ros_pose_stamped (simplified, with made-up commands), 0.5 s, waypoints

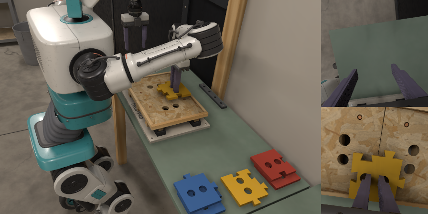R 439 -48 80, 0 0 -100, 11 99 0, 17. L 422 314 131, 0 0 -100, 99 -11 0, 80. Base. Camera -125 -842 707, 42 68 -60, 87 -50 5
right_pose: {position: {x: 0.4390, y: -0.0485, z: 0.0801}, orientation: {x: -0.054, y: -0.999, z: -0.002, w: 0.000}}
right_gripper: {position: 0.0168}
left_pose: {position: {x: 0.4223, y: 0.3144, z: 0.1310}, orientation: {x: -0.743, y: -0.669, z: 0.000, w: 0.001}}
left_gripper: {position: 0.0804}
base: {forward: 0.0000, left: 0.0000, turn_left: 0.000}

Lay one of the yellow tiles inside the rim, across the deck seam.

right_pose: {position: {x: 0.4390, y: -0.0485, z: 0.0741}, orientation: {x: -0.054, y: -0.999, z: -0.001, w: 0.000}}
right_gripper: {position: 0.0154}
left_pose: {position: {x: 0.4221, y: 0.3141, z: 0.1306}, orientation: {x: -0.741, y: -0.671, z: 0.000, w: -0.002}}
base: {forward: 0.0001, left: 0.0000, turn_left: 0.000}
